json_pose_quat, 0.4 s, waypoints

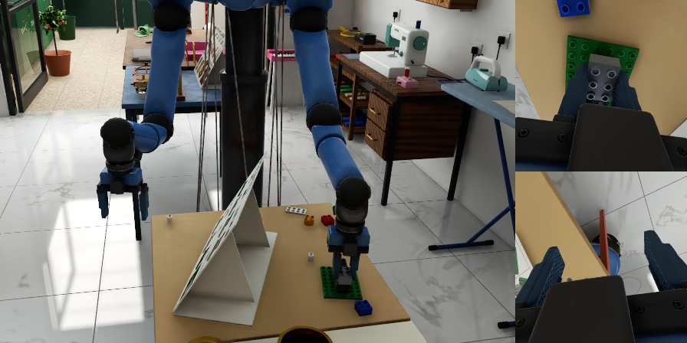R 591 -244 152, 0 0 -100, 0 -100 0, 94. L 671 326 63, -1 0 -100, 4 -100 0, 30. Base. Camera 1767 166 825, -91 -5 -41, -7 100 2
{"right": {"position": [0.591, -0.244, 0.152], "rotation": [0.000, 1.000, 0.000, -0.001], "gripper": 0.094}, "left": {"position": [0.671, 0.326, 0.063], "rotation": [0.001, -1.000, -0.018, 0.003], "gripper": 0.030}, "base": [0.000, 0.000, 0.000]}

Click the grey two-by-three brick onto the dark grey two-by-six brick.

{"right": {"rotation": [0.000, 1.000, 0.000, 0.000]}, "left": {"position": [0.670, 0.326, 0.063], "rotation": [0.001, -1.000, -0.018, 0.000], "gripper": 0.047}, "base": [0.001, 0.000, 0.000]}
